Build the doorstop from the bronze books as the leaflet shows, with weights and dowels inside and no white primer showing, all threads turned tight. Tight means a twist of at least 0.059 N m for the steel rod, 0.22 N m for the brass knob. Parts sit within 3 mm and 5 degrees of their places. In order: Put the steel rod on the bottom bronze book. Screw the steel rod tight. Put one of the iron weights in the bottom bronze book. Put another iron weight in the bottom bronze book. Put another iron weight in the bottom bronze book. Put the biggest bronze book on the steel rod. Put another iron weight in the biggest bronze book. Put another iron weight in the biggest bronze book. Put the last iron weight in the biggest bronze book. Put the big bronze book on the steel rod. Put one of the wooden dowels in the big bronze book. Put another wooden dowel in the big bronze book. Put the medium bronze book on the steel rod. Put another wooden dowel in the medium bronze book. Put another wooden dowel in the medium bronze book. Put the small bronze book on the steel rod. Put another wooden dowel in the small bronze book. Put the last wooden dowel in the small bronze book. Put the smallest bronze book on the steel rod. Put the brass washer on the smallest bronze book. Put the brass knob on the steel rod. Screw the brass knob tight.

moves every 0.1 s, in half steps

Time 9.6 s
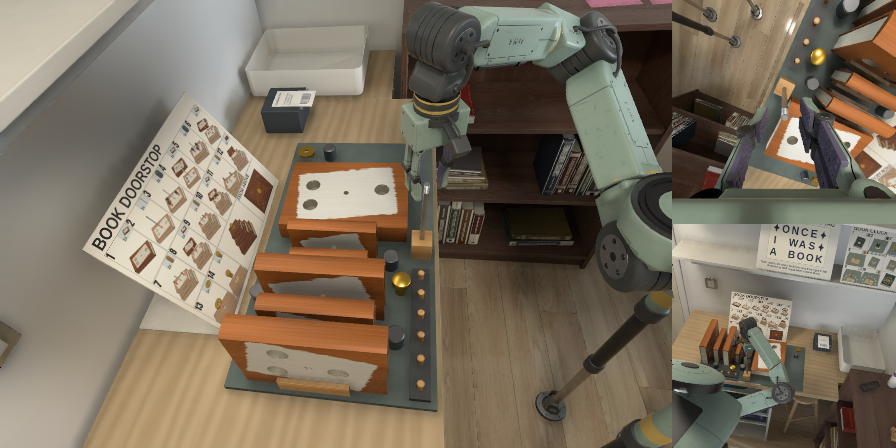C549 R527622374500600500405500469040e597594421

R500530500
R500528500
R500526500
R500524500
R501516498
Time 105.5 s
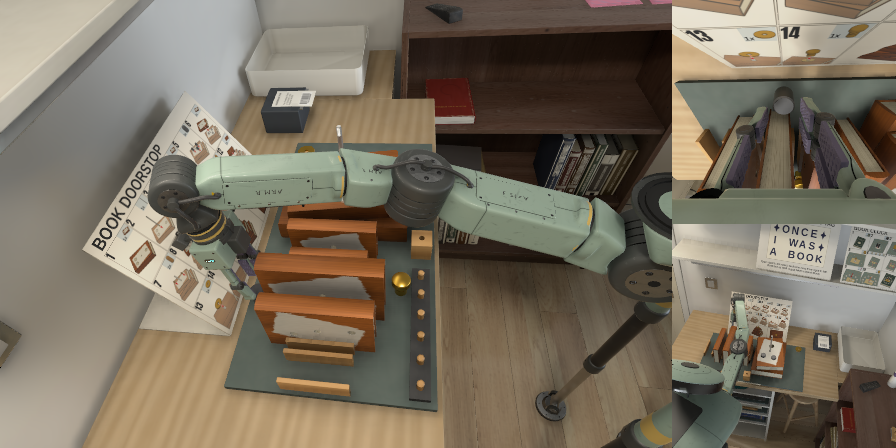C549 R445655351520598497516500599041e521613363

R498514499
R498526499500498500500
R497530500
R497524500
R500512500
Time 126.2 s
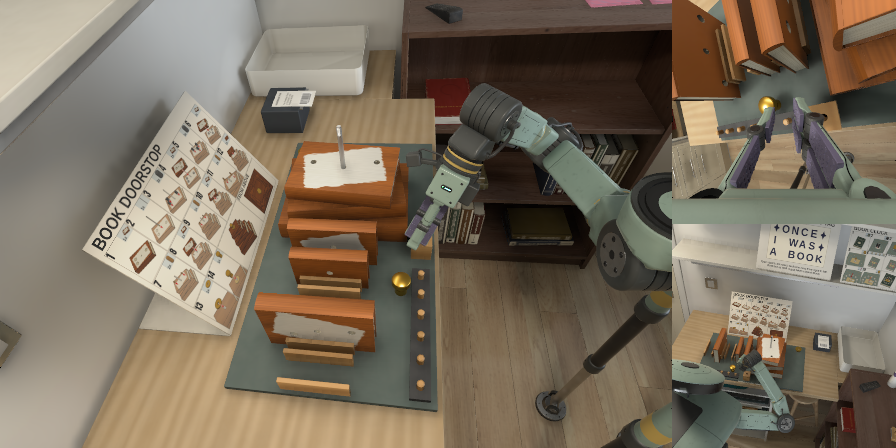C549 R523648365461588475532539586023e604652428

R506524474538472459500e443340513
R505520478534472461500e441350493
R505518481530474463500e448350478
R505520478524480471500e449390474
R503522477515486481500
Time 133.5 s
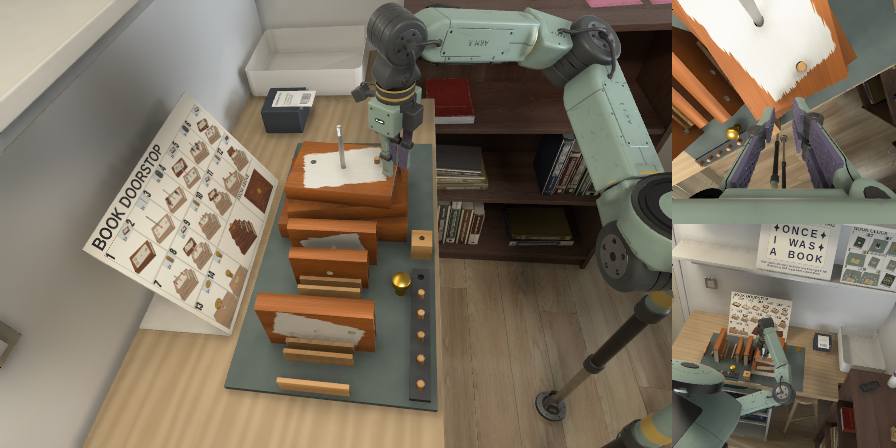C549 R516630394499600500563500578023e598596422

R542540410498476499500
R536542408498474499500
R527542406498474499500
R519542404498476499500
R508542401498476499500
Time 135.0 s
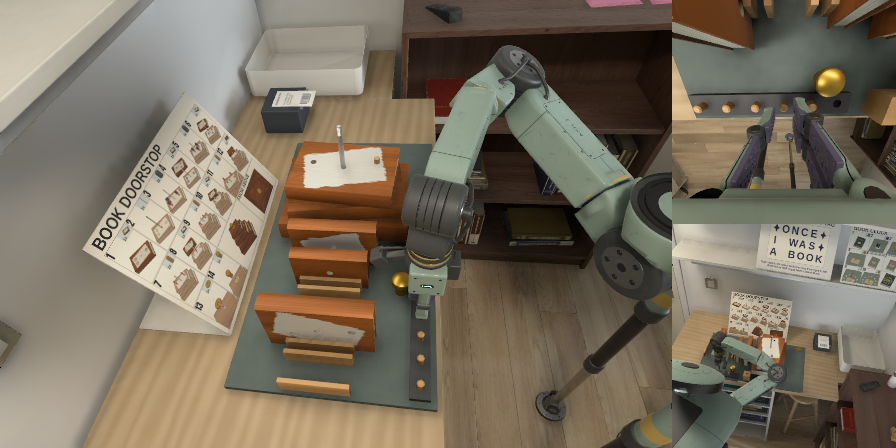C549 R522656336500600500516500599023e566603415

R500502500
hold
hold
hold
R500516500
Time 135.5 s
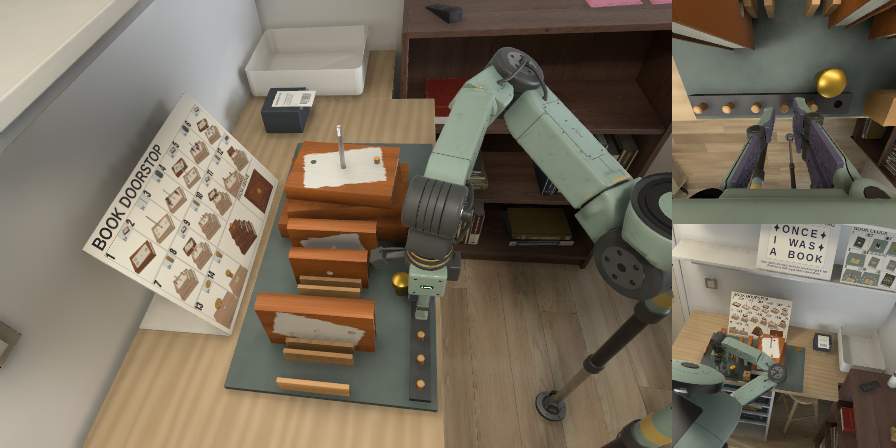C549 R522657336500600500516500599023e566603415

R500532500
R501534498
R500526500
R500514500
hold
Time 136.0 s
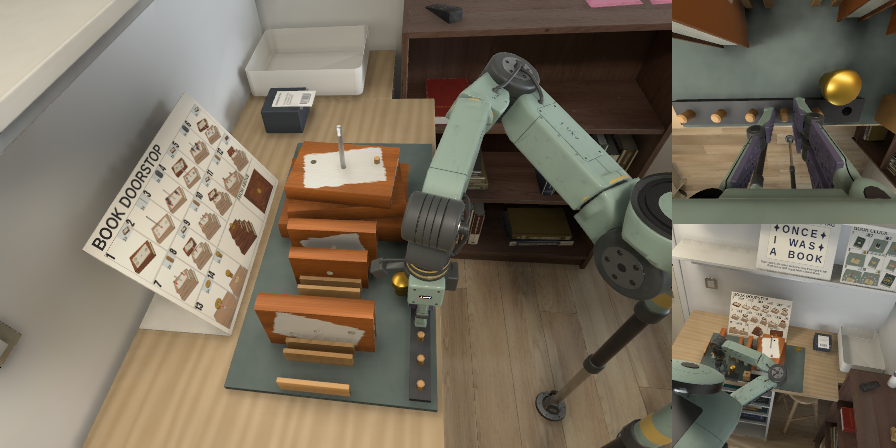C549 R522663336500600500516500599023e565606415

hold
R500500500500500500477
hold
hold
hold
hold
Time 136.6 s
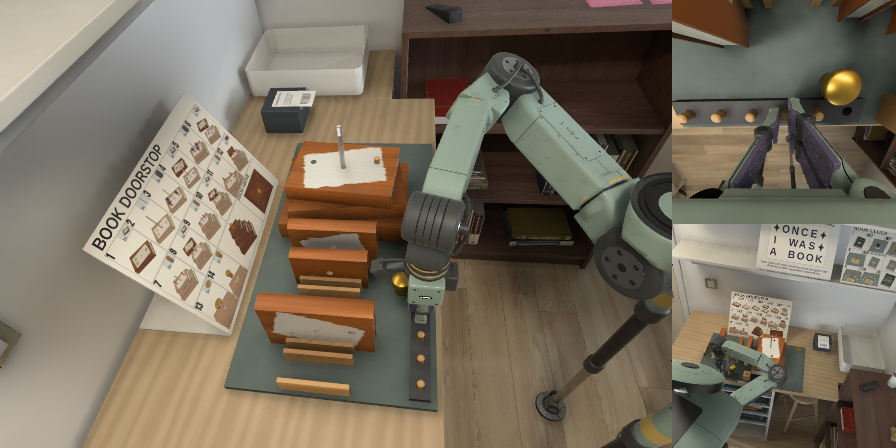C549 R522663336500600500516500599010e565606415

hold
hold
hold
hold
hold
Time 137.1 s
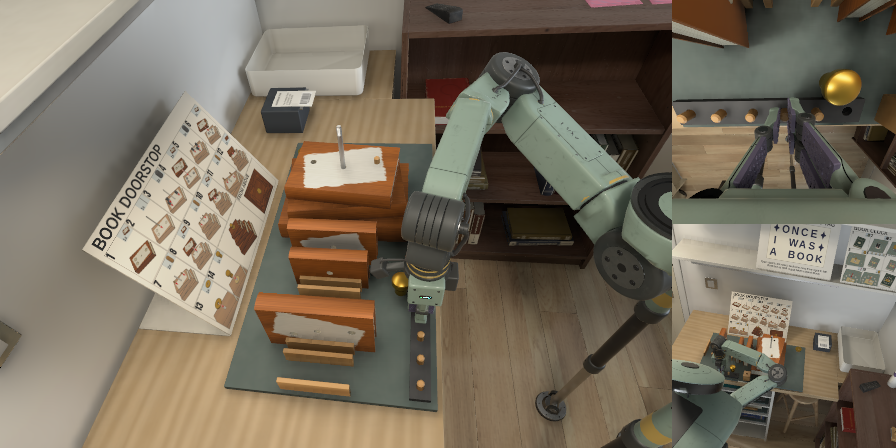C549 R522663336500600500516500599009e565606415

R500480500500502500500
R499456502500506500500
R491432508500516500500
R480418518500526500500
R463422532500532500500
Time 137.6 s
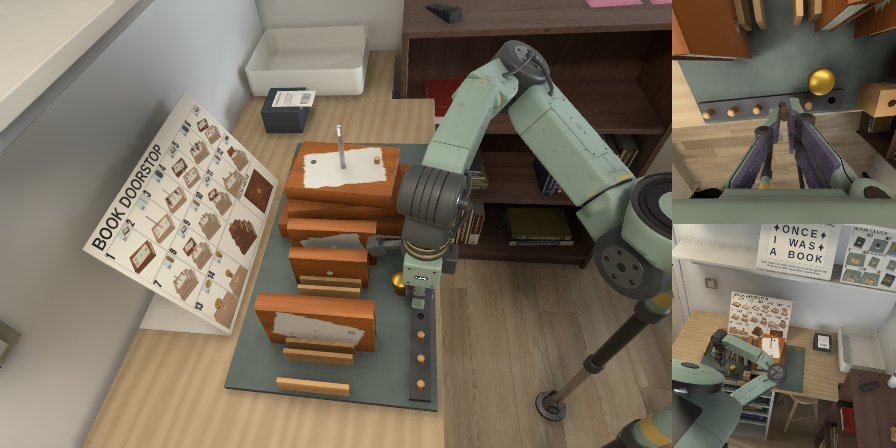C549 R520650338500600500527500596009e568599414

R447434549500534500500
R434452562500534500500
R427466567500530500500e500494497
R426474571502530501500e494498495
R427476574502530501500
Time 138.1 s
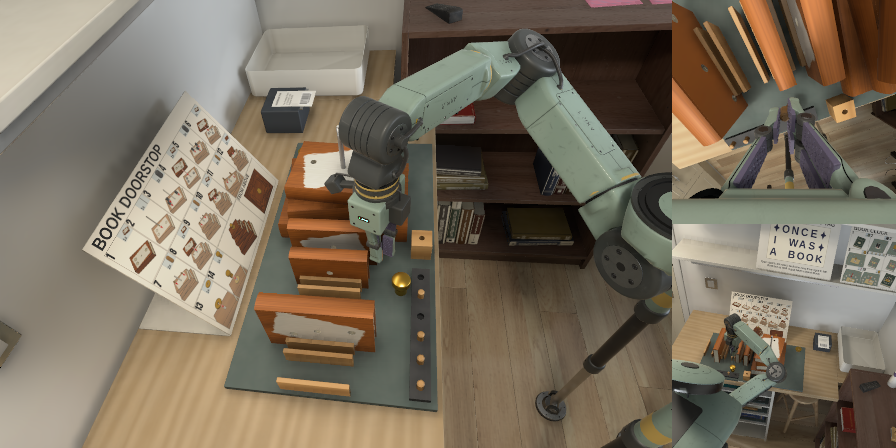C549 R503637354500600499554500584009e569595413

R431476578502530501500
R437476580502530501500
R442476587502530501500
R448476589502528501500
R454476591502528501500
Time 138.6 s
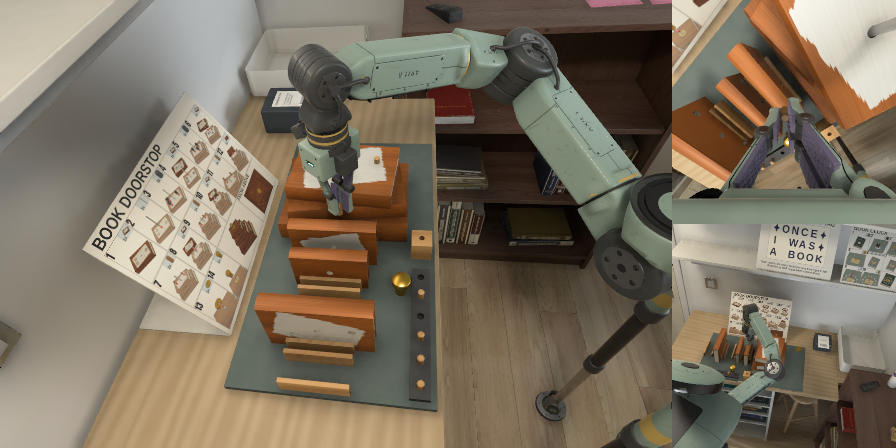C549 R487630377501600499575500566009e567593410

R460478594502530501500
R463476599502530501500
R468478600503530503500
R469484598503534503500
R473492594503536500500
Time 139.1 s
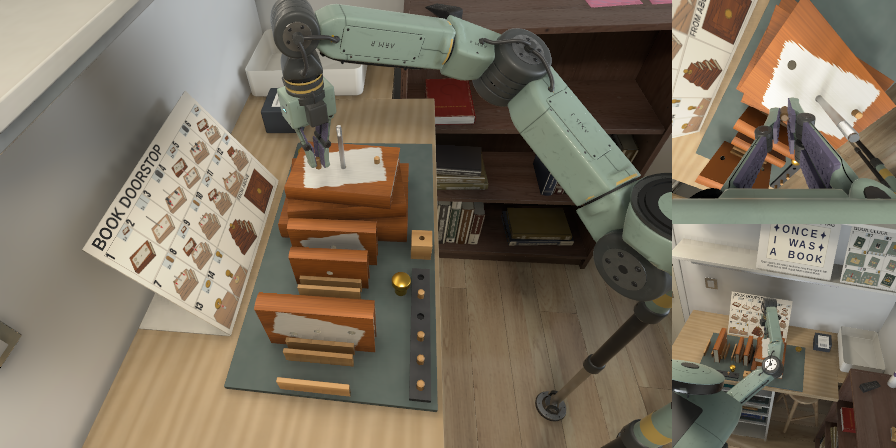C549 R477624403500600499591501542009e563592408

R477506572503528500500
R485520547502518501500
R493522525502510501500
R497516510502506501500
R499510502
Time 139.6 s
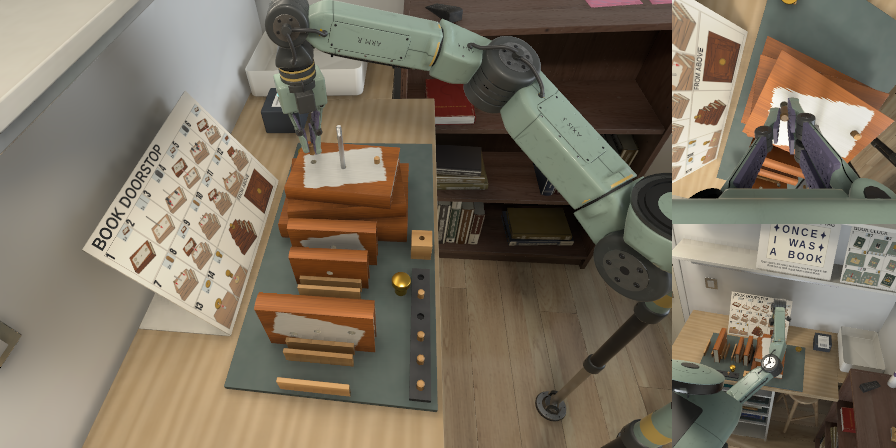C549 R474628414499600500596501527009e560594407

R500506500500502500500
hold
hold
hold
R500512497
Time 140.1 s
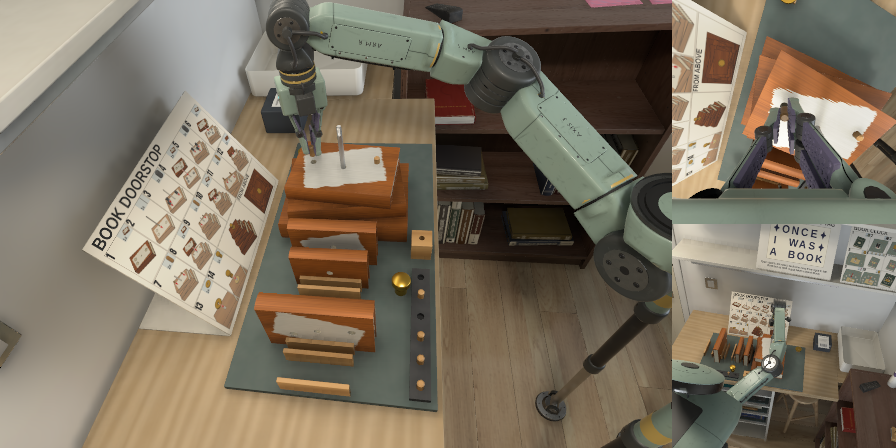C549 R474629414499600500597501526009e560595407

R500524497
R500524500
R500516500
R500516500
R502518501501500498514
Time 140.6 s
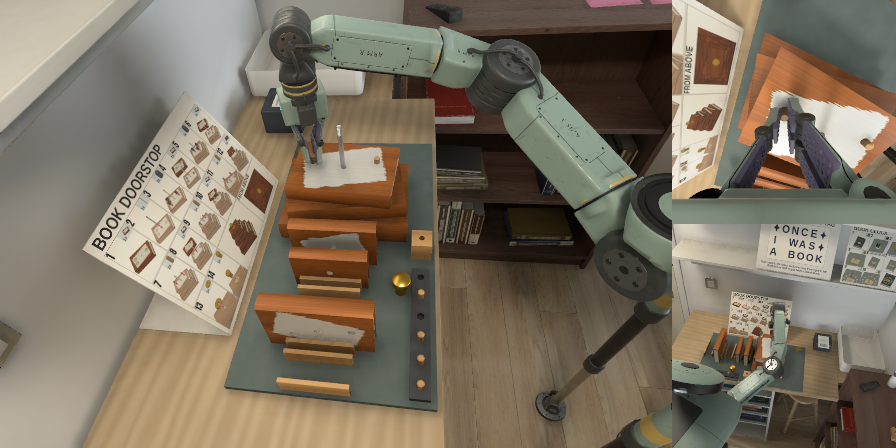C549 R474634414500600500597500526009e561597409

R502512501
R500504500500500500500
hold
R500500500
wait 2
R499480494500498500500
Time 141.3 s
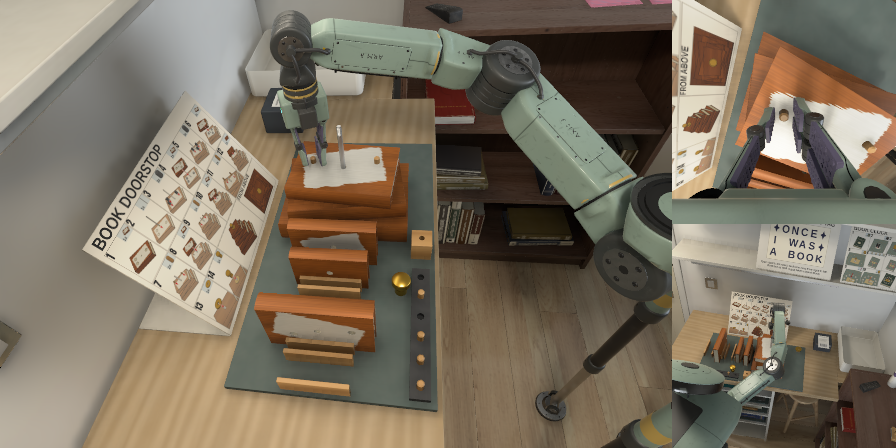C549 R474635414500600500597500526023e562597410

R499464486500492500523
R493464458500480500500
R488480429500468500500
R485492405500460500500
R484498399500458500500
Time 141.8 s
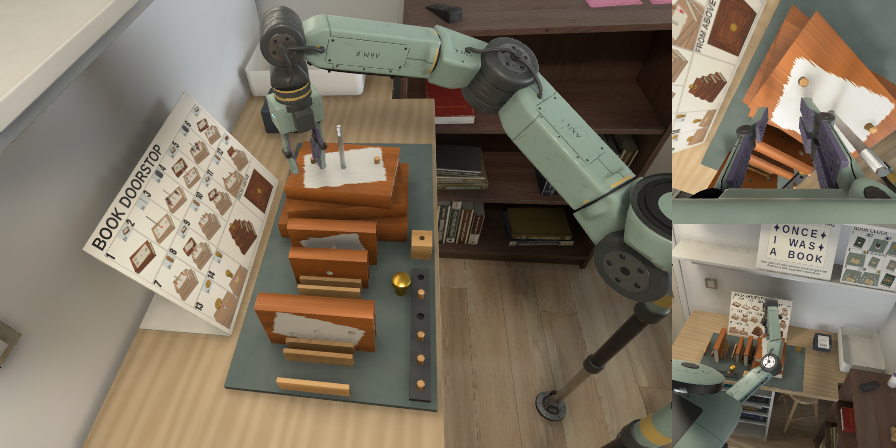C549 R472629400500600500589500546045e558594406

R482500395500458500500
R484502396500460500500
R484502394500460500500
R482502395498460499500
R482502392498458499500
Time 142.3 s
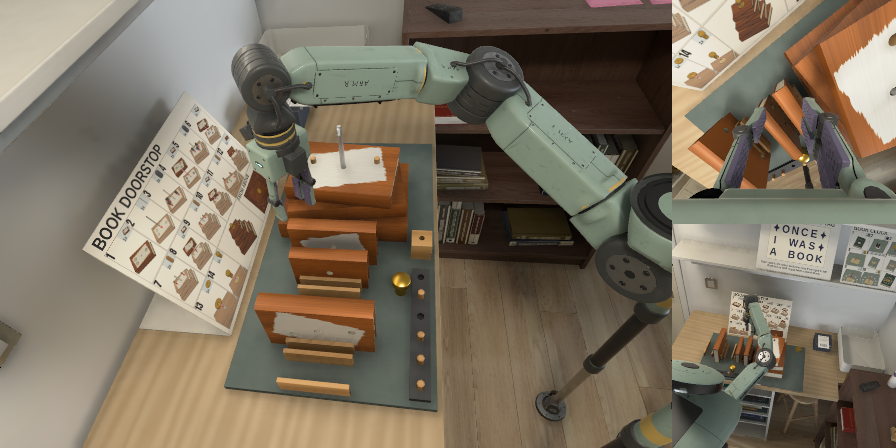C549 R467629372500600500565500576046e550594398

R484504394500460500500
R484502396499462502500
R483502398499460502500
R484504402500458500500
R485506408500458500500
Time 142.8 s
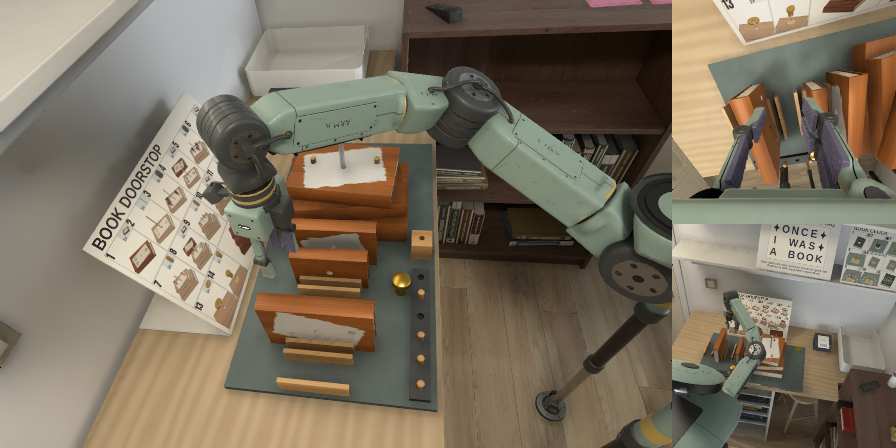C549 R462630343500600500531500595046e538595385

R489504431500468500500
R494504451499480502500
R496506471499492502500
R498506483
R498504493498498499500
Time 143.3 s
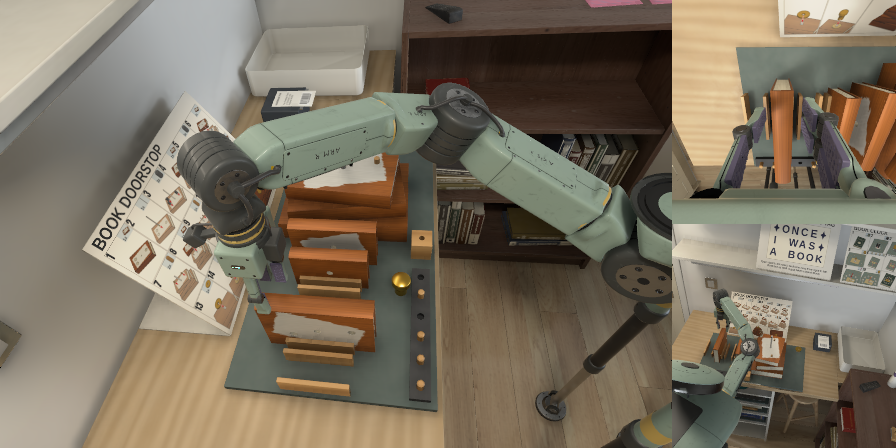C549 R460631331500600500515500599046e533596378

R500502497
R500502500
hold
hold
hold
R500518500
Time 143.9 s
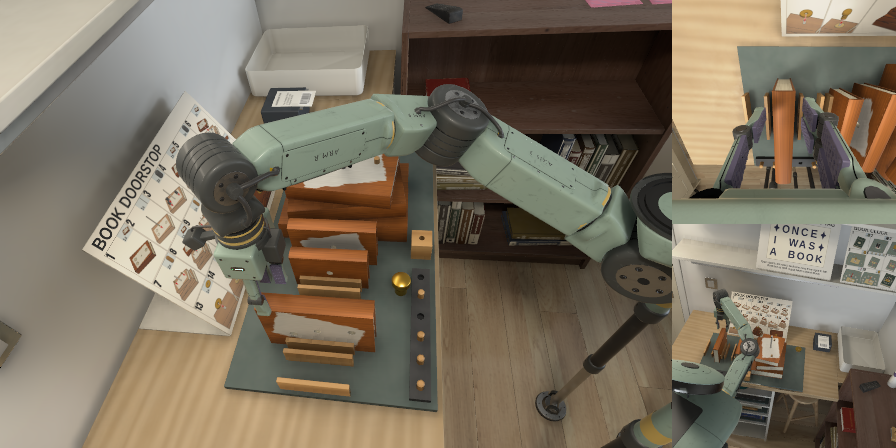C549 R460632331500600500514500599046e533596378

R500538500e496522515
R500550500e495528516
R500548500
R500542500
R500530500
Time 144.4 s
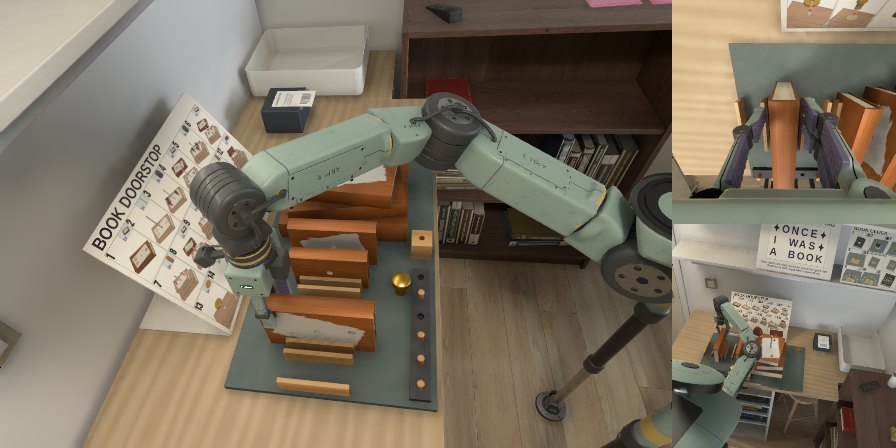C549 R460643331500600500514500599046e532602382

R500518500
R500506500
hold
R500500500500500500460
R500500500500500500460
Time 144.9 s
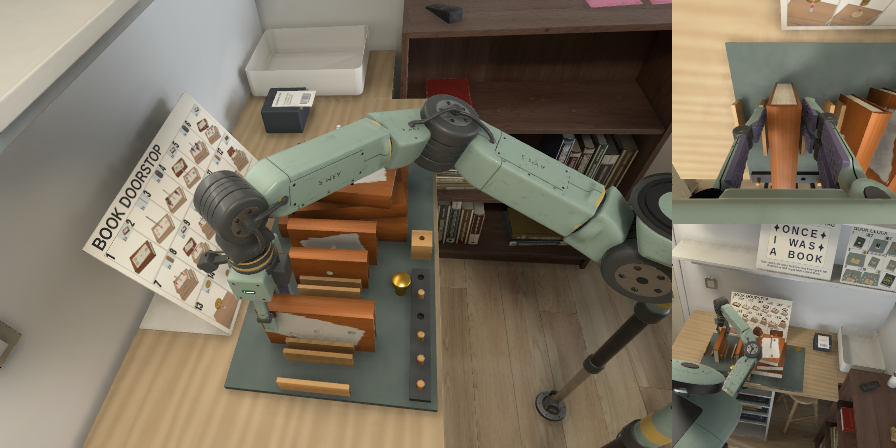C549 R460646331500600500514500599045e532603383

R500500500500500500460
R500498500500500500461
hold
hold
hold
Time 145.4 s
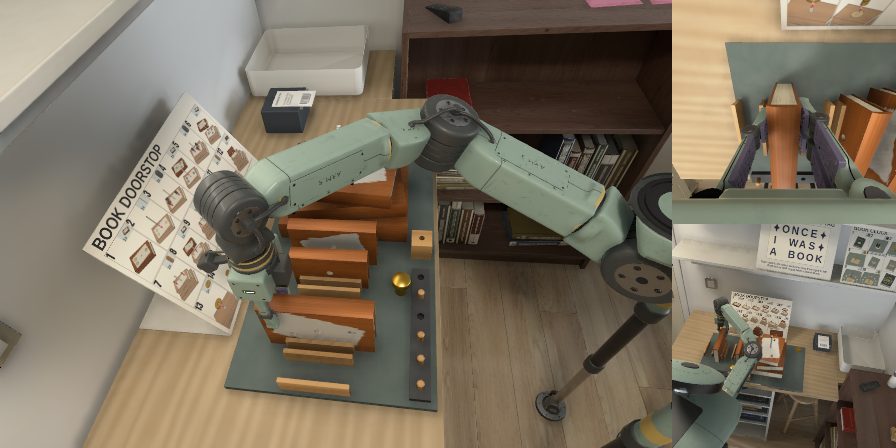C549 R460646331500600500514500599032e532603383

hold
hold
hold
hold
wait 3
R511480499501500514500
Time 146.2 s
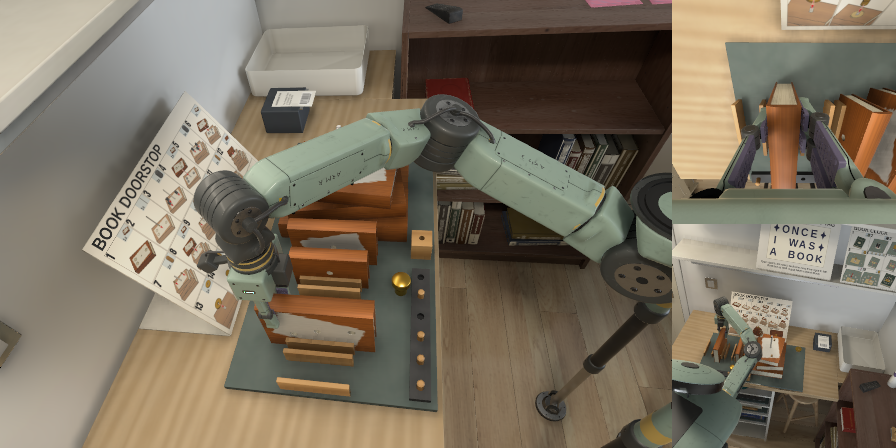C549 R460645331499600500514500599032e532603383

R525464497504500527500
R537454496505500535500
R543452494505500535500e548480549
R546454494506500533500e540496546
R549458494505500532500e537496540
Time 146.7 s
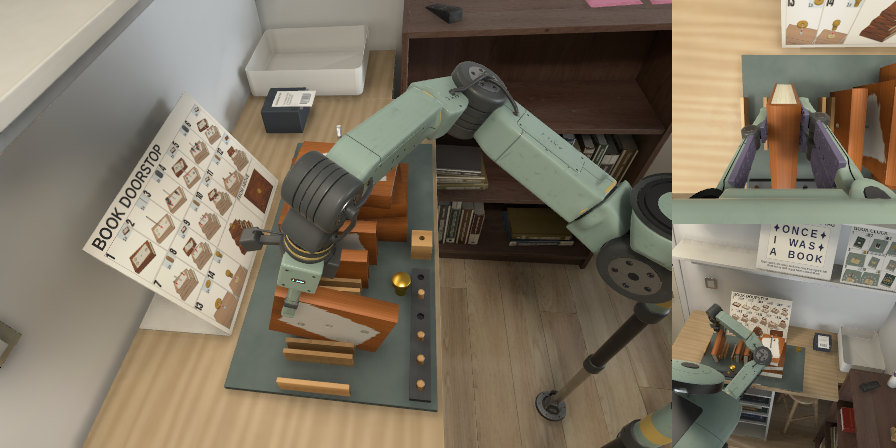C549 R471633329466594505514500599032e545597395

R552462493505498532500e532504537
R553462492505498532500e529508531
R552460493505500532500e533496527
R546454494503502528500
R531436497502502517500
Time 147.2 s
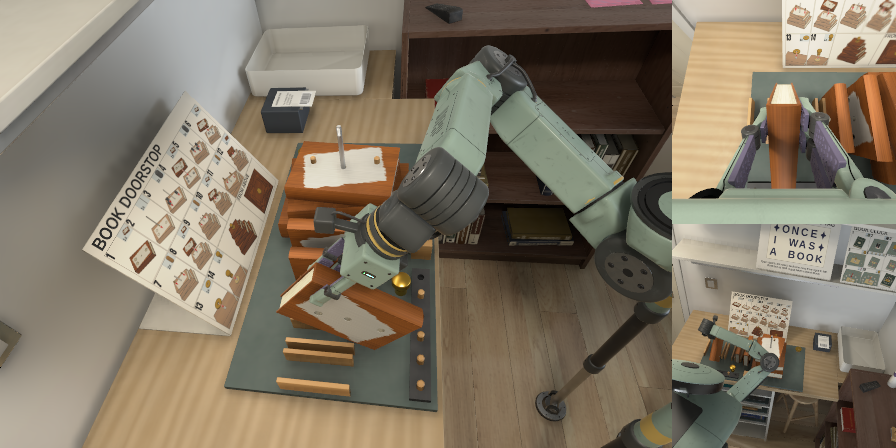C549 R484622328439579508514500599032e554596404

R514422501496502507500
R505424519485504509500
R503438541476508514500
R500456560470510517500
R501474565470510517500
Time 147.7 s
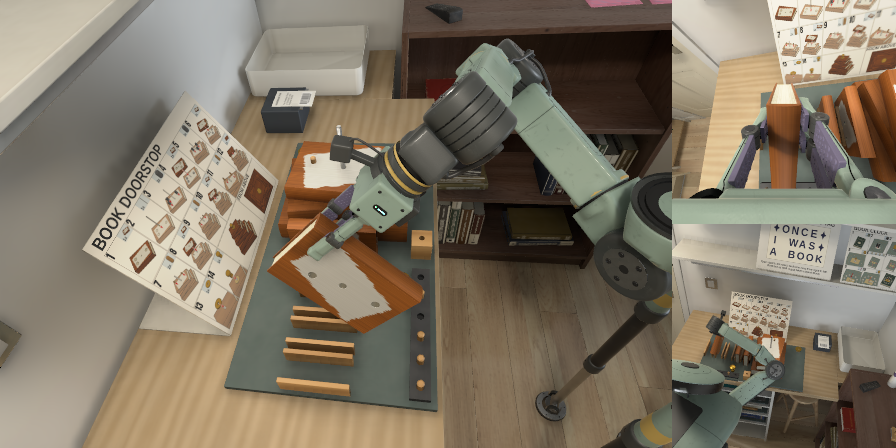C549 R485606337430572498519520596032e563597411

R503486572470508517500
R504490583469508516500e570576560
R505492592467508515500
R505492589469506513500
R505492589467506512500
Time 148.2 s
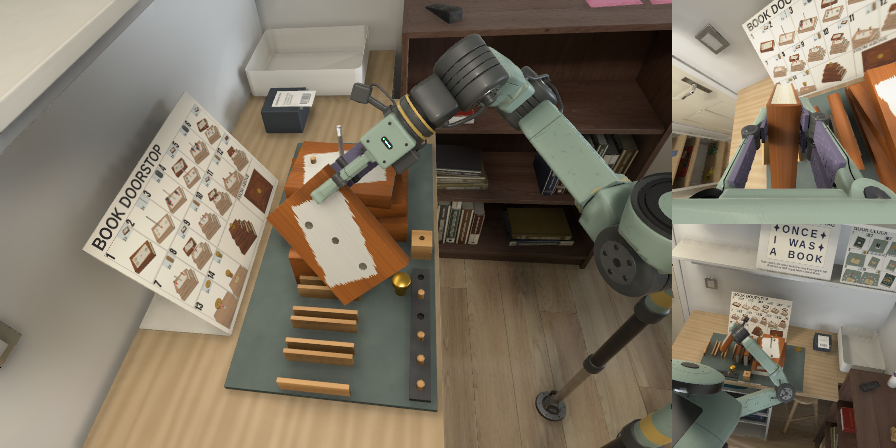C549 R487604360420558484520550585032e581619425

R505492592466506513500
R504492593466506513500
R504492591466504513500
R504492591464504512500
R505492589464502509500
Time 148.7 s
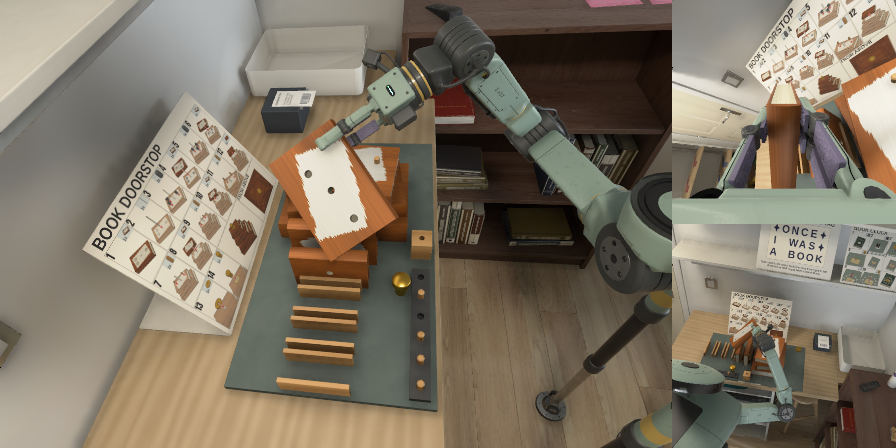C549 R488603384413541472515576563032e593644428

R505492592464500509500
R506492590464500509500
R506492590464500509500
R505492592464500509500
R505494586462498508500
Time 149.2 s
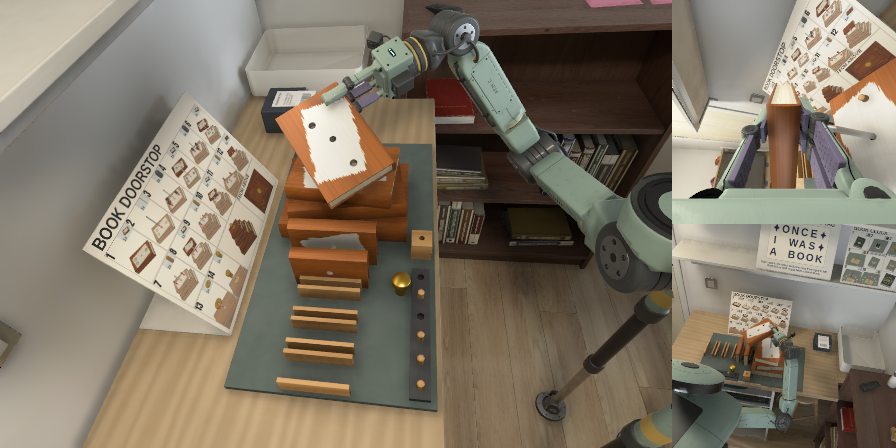C549 R489601409411522460507593535032e597659425

R504496581464496507500
R503502569464494507500
R503508559464496507500
R502518548469496506500
R502524538476496504500
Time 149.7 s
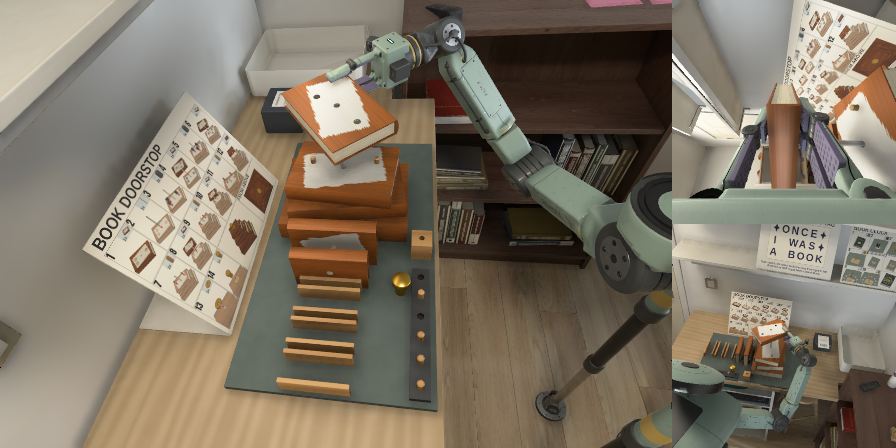C549 R490604426413504451501600507032e595667422

R501522521483498502500
R501516508490500500500e493522489
R500506500494500501500e494514492
R500502500
hold
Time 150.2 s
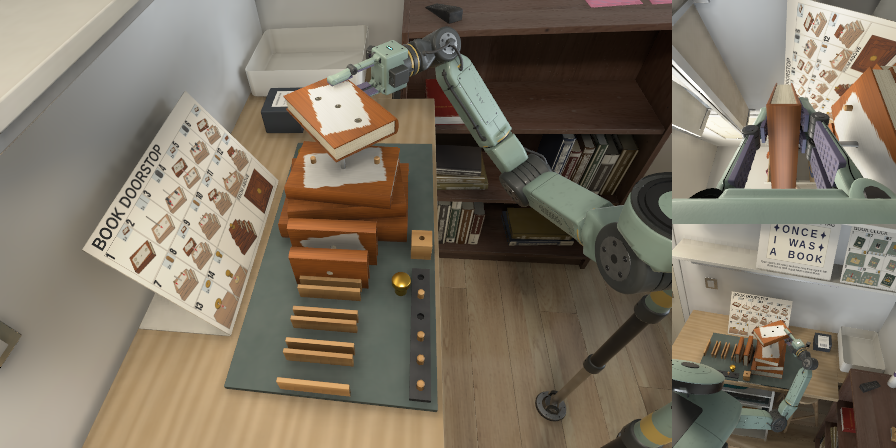C549 R490607428413501450500600501032e594671420

R501498498496500499500
hold
hold
R498508499496500502500
R494516498493500502500
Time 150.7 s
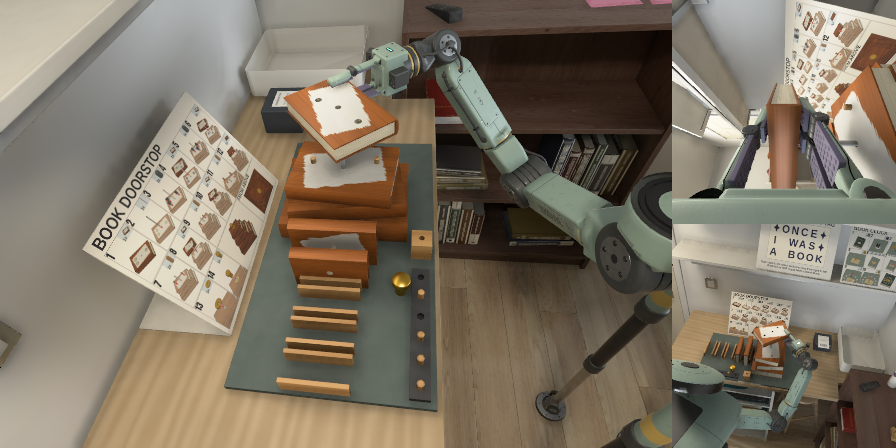C549 R490609428413500450500600500032e594672420

R494520498
R498520499
R502528501
R503538500500500500507
R513538500
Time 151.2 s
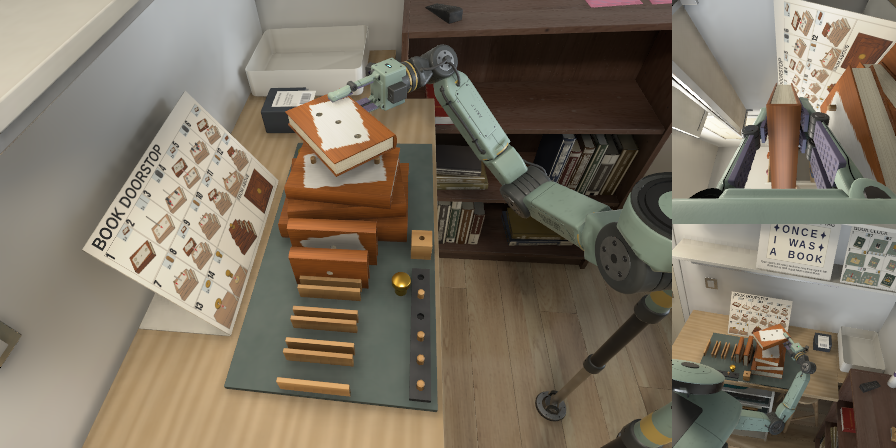C549 R490617428413500450500600500032e595677417

R527530499
R548522492498498499500
R562516484
R564512469
R561514457502494501500
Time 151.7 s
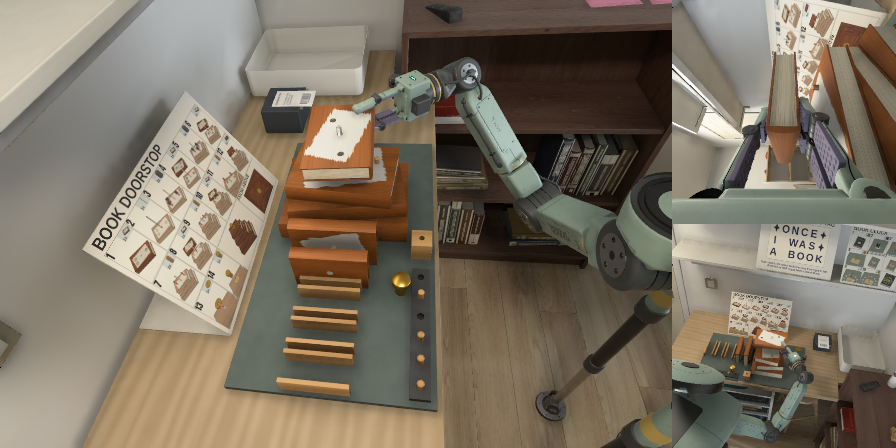C549 R503622424412500452500600500032e603686412

R550516445
R538516438500494500500
R523512431
R510512428
R499512432
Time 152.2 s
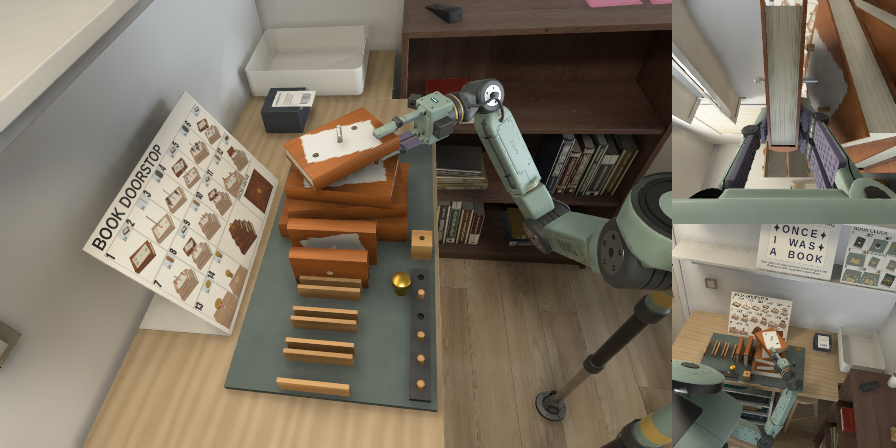C549 R511627408413500451501600500032e609696404

R490512443499494502510
R491508464502494501507
R496502486502496501500
hold
R502498501
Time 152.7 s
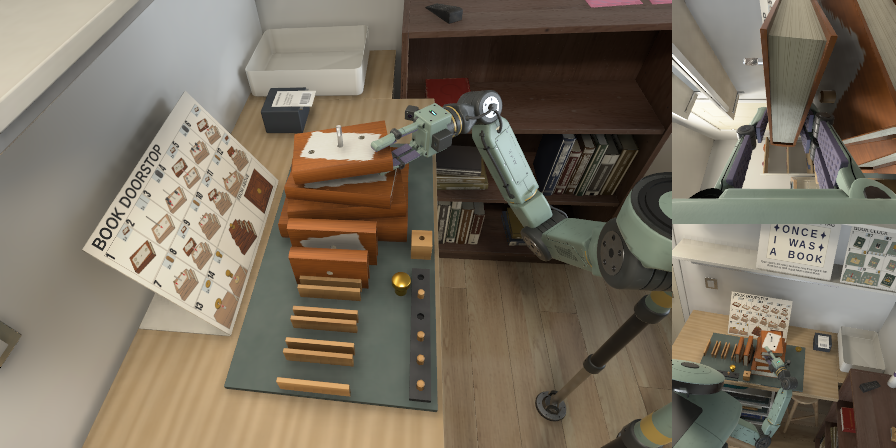C549 R509628402414500449500600500039e607699401

R514500496
R530500491
R537498489
R534498489
R521500494
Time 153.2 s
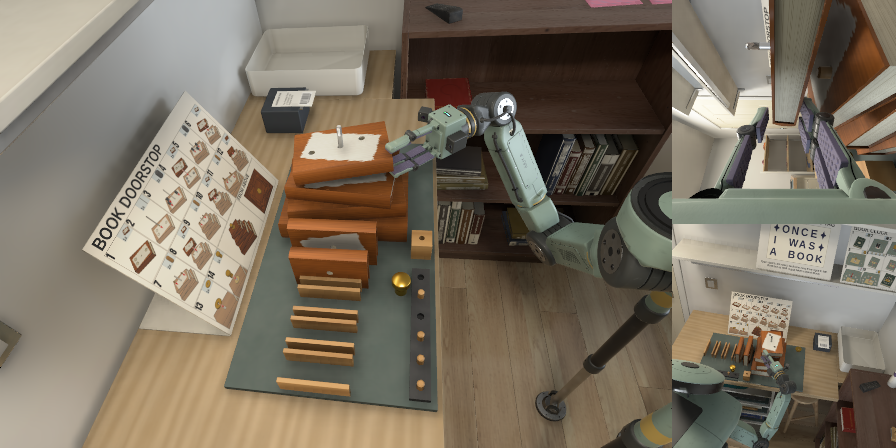C549 R516628399414500449500600500039e610701398

hold
hold
hold
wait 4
R500510500
R502518501
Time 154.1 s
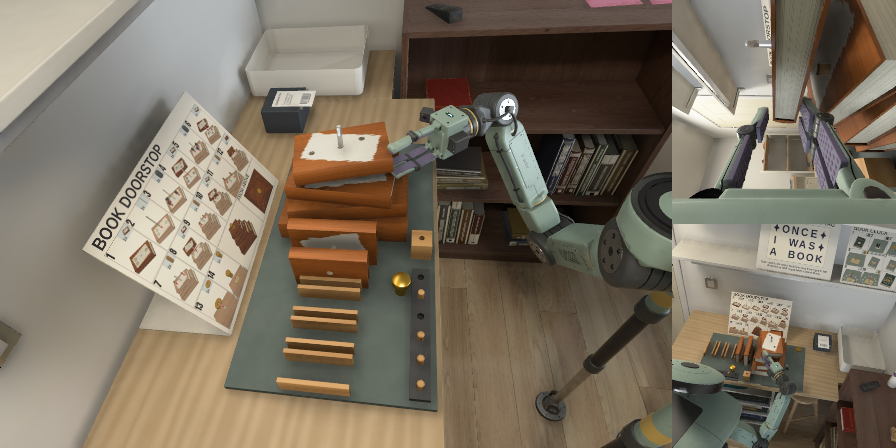C549 R517629399414500449500600500039e611702397

R510516498
R517510495
R518504494
R515502494
R515500494
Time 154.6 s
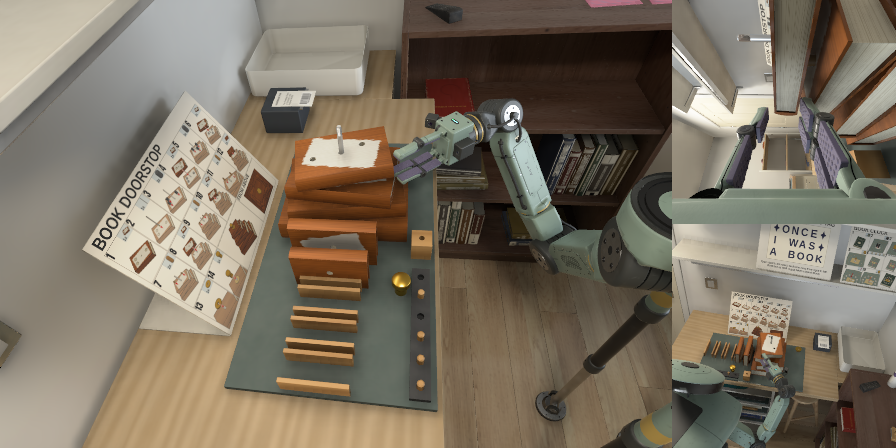C549 R520632398414500449500600500039e612705394

R515500494
R519500495
R519500495
R513500497
R504500498
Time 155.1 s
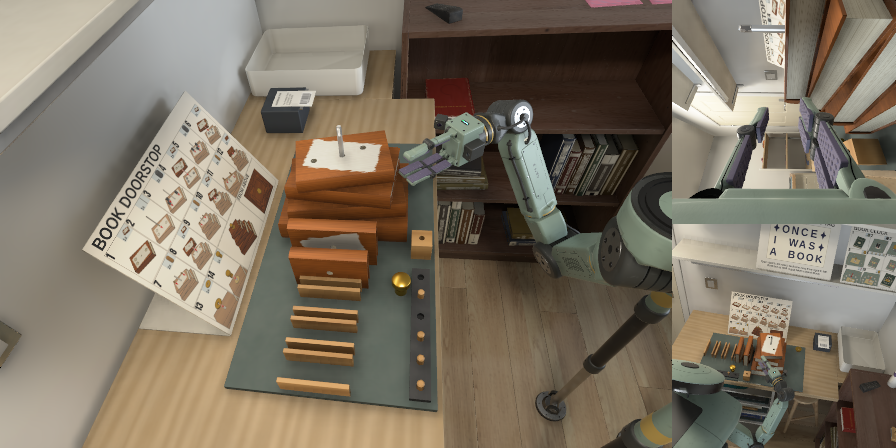C549 R524632397414500449500600500039e613706392

hold
hold
R501482496504500498500
R503470487512498494484
R509482466527496489500
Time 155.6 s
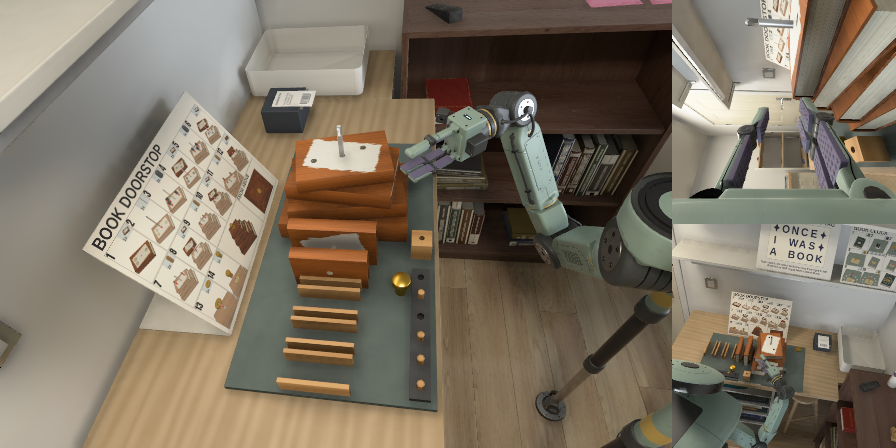C549 R525628395415506448503600507036e614703396

R515502447540496483500
R517518434550494479500
R520526428557492477500
R520532421556486476500
R520536416554480475500
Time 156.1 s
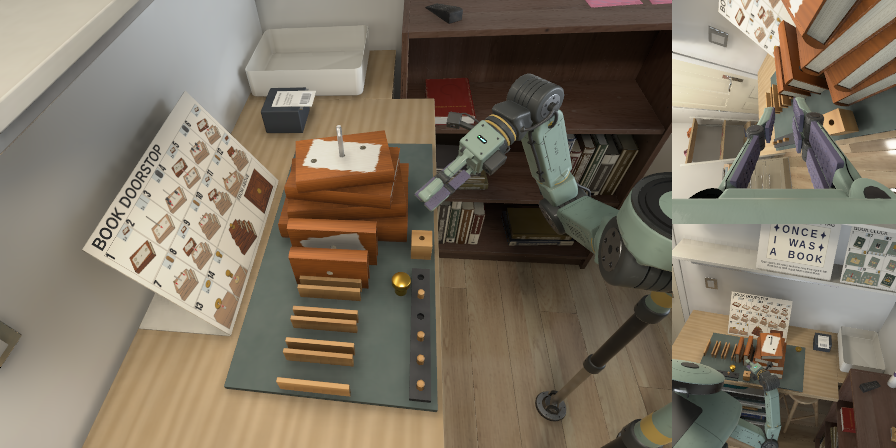C549 R530634375425547454519583553023e617687411

R514536413553478473500
R507534415553478473500
R500534415550472471500
R493536417545470470500e399370544
R486534419542470470500e374368521
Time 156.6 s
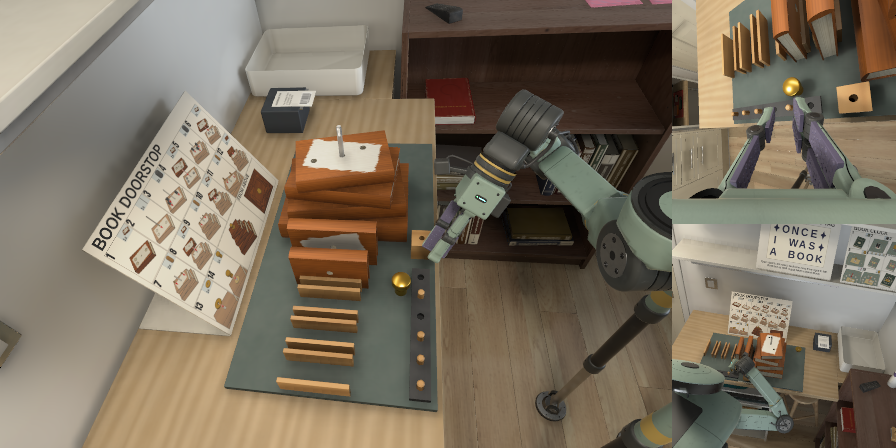C549 R530644353452582470518543588023e602656427

R480534417544466469500e358360500
R475532417541464466500
R472530423533464465500e373368456
R475528433532464464500e396362444
R479524447528468469500e408400435
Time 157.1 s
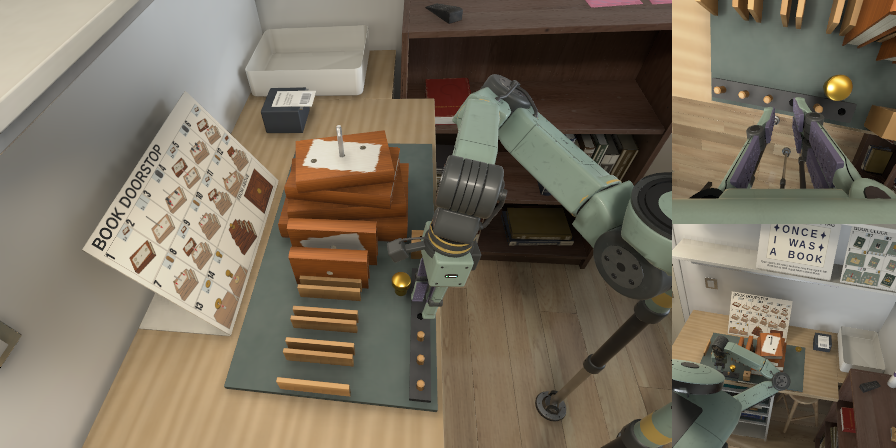C549 R523652333489599493494507600023e567618419

R483520458519476477500e425452447
R485518467509486486500
R489512478504494493500
R494510488503496497500
R498506496
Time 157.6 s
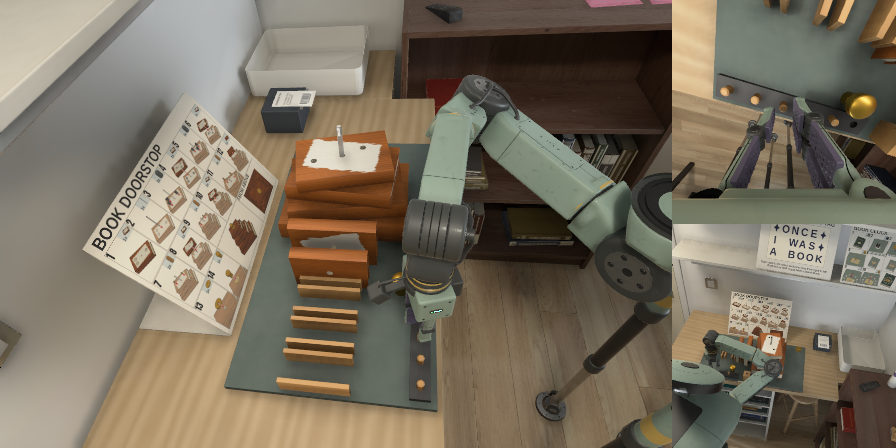C549 R520656326500600500484500599023e553612409

R498504499
R500502500500500500500
hold
hold
R501514498
R503530497
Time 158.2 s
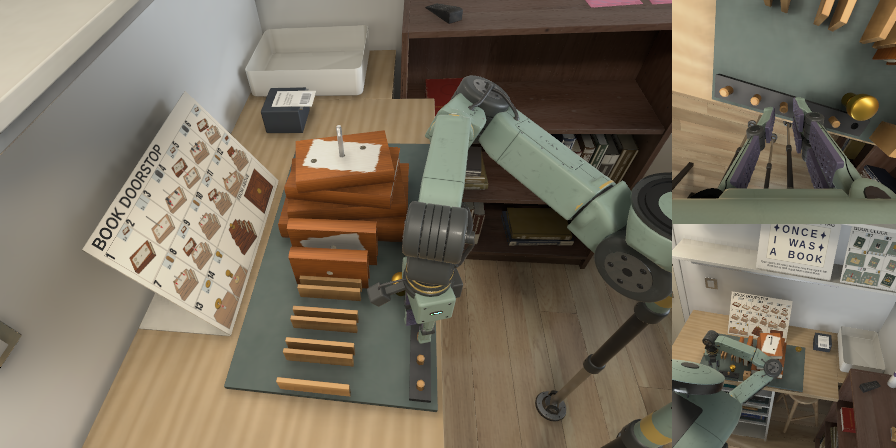C549 R520658326500600500484500599023e552612409

R503534497
R501526498
R500516500
hold
hold
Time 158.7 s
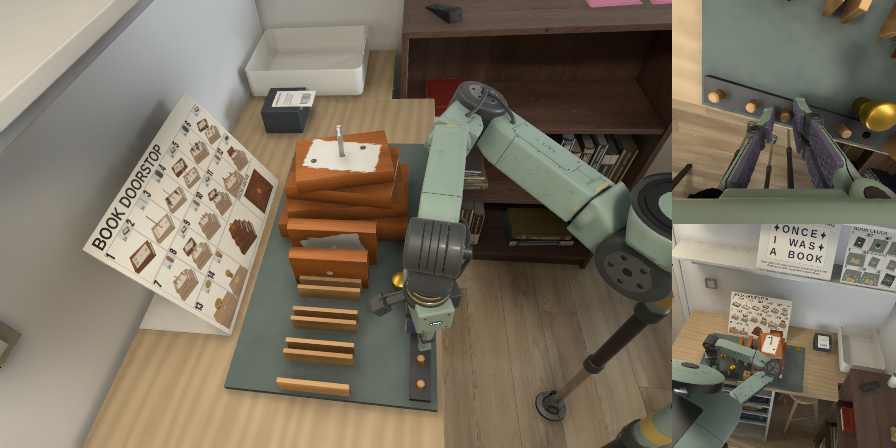C549 R521664326500600500484500599023e552615410

R500498500500500500477
hold
R500500500
hold
hold
